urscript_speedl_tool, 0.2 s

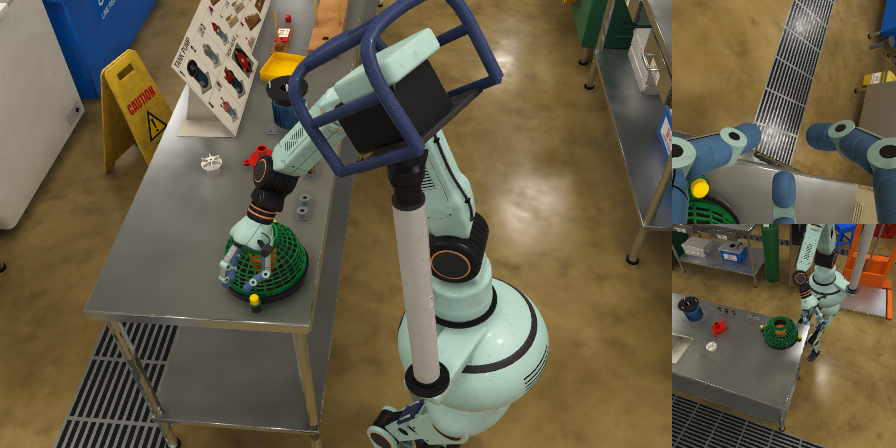R -274 1136 928, -41 77 -49, -91 -31 26, 37, tips 0 -27 146, 23 13 146, -23 13 146. Base. Camera 2169, -4 72 69, 100 5 0

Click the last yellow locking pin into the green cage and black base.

halt
